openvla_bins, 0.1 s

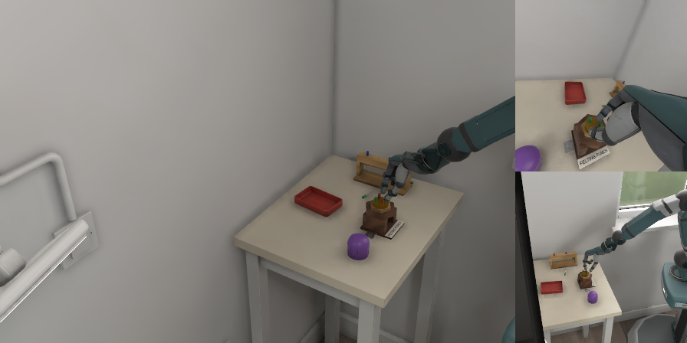R 317 52 1467, -37 83 42, -16 -50 85, 6, tips 15 32 124, 15 62 125, 6 44 75. Camera 923, -5 -86 -51

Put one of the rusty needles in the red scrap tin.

128 132 130 128 128 128 17 128 128 128 128 128 128 128 128 128
